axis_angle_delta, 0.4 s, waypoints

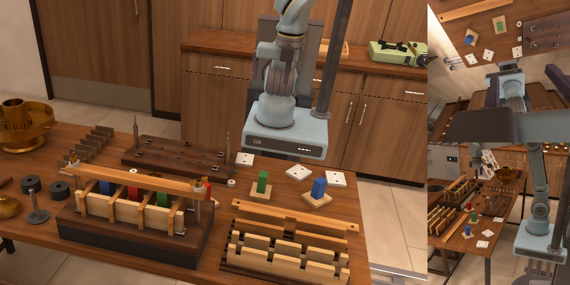R 474 25 359, 0 0 -100, 0 -100 0, 72. Base. Camera 1417 53 704, -84 -18 -51, -24 97 5

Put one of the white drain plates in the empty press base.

position: -0.6 0.7 -1.1; rotation: 0.00 -0.01 -1.00 1.5
